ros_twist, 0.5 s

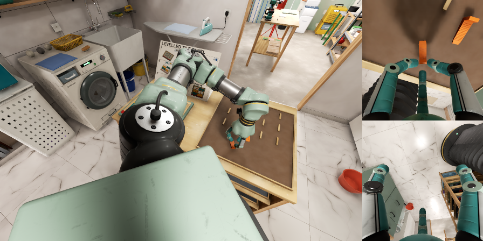R 345 -477 267, 0 0 -100, 0 100 0, 142, tips 0 -82 147, 71 41 147, -71 41 147. L 410 327 64, 0 0 -100, 99 13 0, 22, tips 0 20 147, 16 -10 147, -16 -10 147. Base. Head 71 50. Camera 50 72 643, 21 61 -76, 95 -33 0

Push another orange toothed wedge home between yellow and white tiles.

right_twist: {linear: {x: 0.000, y: 0.000, z: 0.000}, angular: {x: 0.00, y: 0.00, z: 0.00}}
right_gripper: {position: 0.142}
right_thumb: {thumb_x: 0.000, thumb_y: 0.000, thumb_z: 0.000}
right_index: {index_x: 0.000, index_y: 0.000, index_z: 0.000}
right_middle: {middle_x: 0.000, middle_y: 0.000, middle_z: 0.000}
left_twist: {linear: {x: -0.002, y: -0.007, z: -0.043}, angular: {x: 0.00, y: 0.00, z: 0.04}}
left_gripper: {position: 0.015}
left_thumb: {thumb_x: 0.000, thumb_y: -0.010, thumb_z: 0.000}
left_index: {index_x: -0.009, index_y: 0.005, index_z: -0.001}
left_middle: {middle_x: 0.009, middle_y: 0.006, middle_z: -0.001}
cmd_vel: {linear: {x: 0.000, y: 0.000}, angular: {z: 0.000}}
head: {pan: 0.00, tilt: 0.00}
